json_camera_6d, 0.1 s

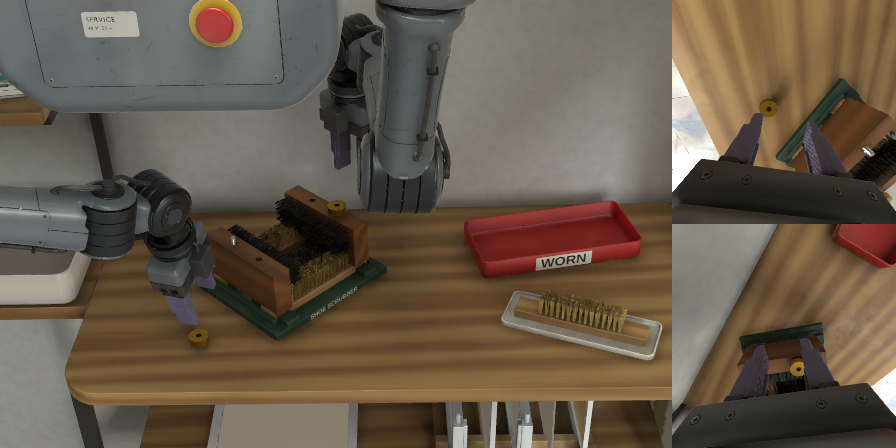R 29 -92 1596, 5 83 56, 69 38 -61, 43. L -200 106 1466, 14 64 75, 30 -75 59, 55. Base. Camera 985, -5 -82 -57
{"right": {"position": [0.029, -0.092, 1.596], "rotation": [0.721, -0.419, 0.552, 0.691, 0.380, -0.615], "gripper": 0.043}, "left": {"position": [-0.200, 0.106, 1.466], "rotation": [-0.944, -0.145, 0.296, 0.299, -0.753, 0.586], "gripper": 0.055}, "base": [0.000, 0.000, 0.000]}

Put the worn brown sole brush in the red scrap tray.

{"right": {"position": [0.029, -0.092, 1.596], "rotation": [0.721, -0.419, 0.552, 0.691, 0.379, -0.615], "gripper": 0.043}, "left": {"position": [-0.199, 0.101, 1.466], "rotation": [-0.996, 0.049, 0.071, 0.021, -0.657, 0.754], "gripper": 0.055}, "base": [0.000, 0.000, 0.000]}
